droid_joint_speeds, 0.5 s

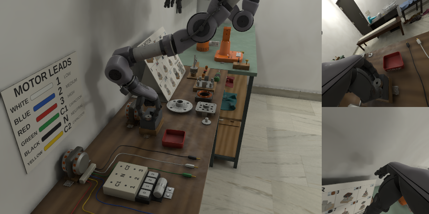R joints 8 -9 136 148 103 -157, 462 -202 390, 13 1 -99, 73 -67 9, 96, tips 15 -12 123, 26 105 124, 5 106 125, -16 106 122, -40 102 103. L joints 32 10 39 24 -106 -157, 417 347 83, 0 0 -100, 85 52 0, 28, tips 15 -25 124, 22 -68 125, 5 -68 125, -11 -40 66, -27 -37 60. Torso joints 644. Base. Camera 126 1180 619, 24 -84 -49, -96 -28 0

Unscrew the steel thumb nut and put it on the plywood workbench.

[0.00, 0.00, 0.00, 0.00, 0.00, 0.00, 0.00, 0.000, 0.000, 0.000, 0.000, 0.000, 0.000, 0.000, 0.000, 0.000, 0.000, 0.000, 0.000, 0.000, 0.000, 0.000, 0.00, 0.00, 0.00, 0.00, 0.00, 0.00, 0.95, 0.000, -0.003, -0.002, -0.001, 0.004, 0.000, 0.000, 0.019, 0.000, 0.000, 0.000, 0.000, 0.000, 0.000, 0.000, 0.000, 0.000, 0.000, 0.000]
